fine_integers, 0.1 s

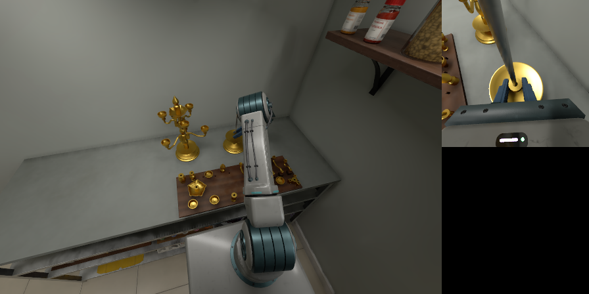R 671 -127 96, 26 64 -73, 92 -38 -1, 27. Base. Camera 0 131 783, 65 -16 -75, -24 -97 0
67098,-12695,9601,-21511,-14381,-8489,2693,0,0,0

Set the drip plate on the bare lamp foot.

67079,-12743,7238,-21526,-14397,-8500,0,3,0,-2
